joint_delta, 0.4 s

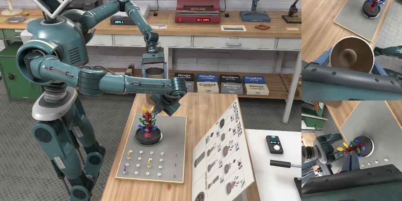R joints 96 35 -112 62 138 -92 -45, 499 -201 169, -44 43 -79, 77 -27 -58, 3. L joints 113 52 -131 111 -61 35 -37, 455 147 147, 14 -54 -83, -96 -26 0, 99. Torso joints 483. Base. Camera 631 -1253 866, -12 85 -52, 99 13 -2

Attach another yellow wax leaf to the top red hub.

R497493480493520499494497 L504503500503500502501487 B500500500
